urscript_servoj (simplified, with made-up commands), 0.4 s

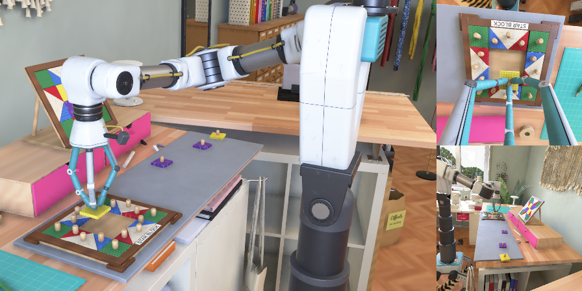R joints 69 13 -83 102 70 -97 22, 512 69 71, -1 0 -100, 42 91 0, 7, tips 0 -10 198, 8 5 199, -8 5 198. Torso joints 499. Base. Camera -99 801 572, 37 -86 -36, -91 -41 4
servoj([1.2089, 0.2314, -1.4514, 1.7861, 1.2206, -1.6928, 0.3800])
rq_move(245)
set_thumb([0.000, -0.010, 0.198])
set_index([0.008, 0.005, 0.199])
set_middle([-0.008, 0.005, 0.198])
set_torso([0.499])
set_base([0.000, 0.000, 0.0000])

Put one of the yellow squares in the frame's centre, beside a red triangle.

servoj([1.1848, 0.1978, -1.4726, 1.7463, 1.1876, -1.6658, 0.3827])
set_thumb([0.000, 0.004, 0.193])
set_index([-0.011, -0.007, 0.189])
set_middle([0.010, -0.006, 0.190])
set_base([0.000, 0.000, -0.0001])
